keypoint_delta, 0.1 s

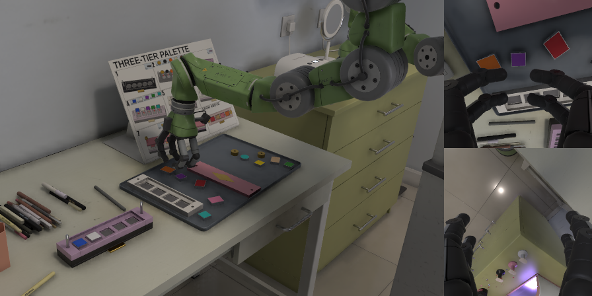R 425 512 1522, 0 100 0, -100 0 -2, 126, tips 18 -74 147, 18 74 147, -18 74 147, -18 -74 147. L -82 643 1195, -9 99 -8, 61 -1 -79, 27, tips 18 21 130, 18 -21 131, -18 -21 130, -18 21 130. Base. Camera 695, 3 44 90, 100 -6 0

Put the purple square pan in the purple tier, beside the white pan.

R500500500 L500522499501500498494499503t500501500i500499500m500499500r500501500
